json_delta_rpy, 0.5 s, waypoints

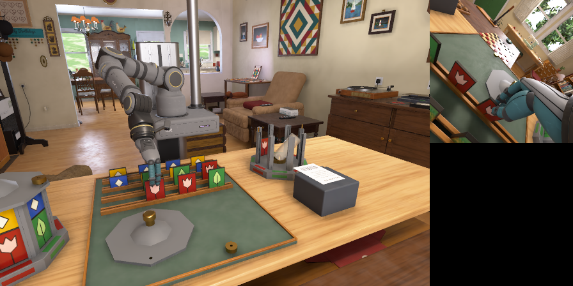R 552 -172 74, 0 0 -100, 100 -1 0, 0, tips 13 32 104, 19 45 106, 4 45 105. Base. Camera 1179 -257 381, -88 36 -32, 39 92 -2

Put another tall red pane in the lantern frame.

{"arm": {"position": {"x": -2.6, "y": 8.5, "z": 84.6}, "thumb": {"thumb_x": 0.8, "thumb_y": 11.5, "thumb_z": -4.4}, "index": {"index_x": -1.1, "index_y": -8.5, "index_z": -3.2}, "middle": {"middle_x": 0.6, "middle_y": -3.8, "middle_z": -1.5}}}
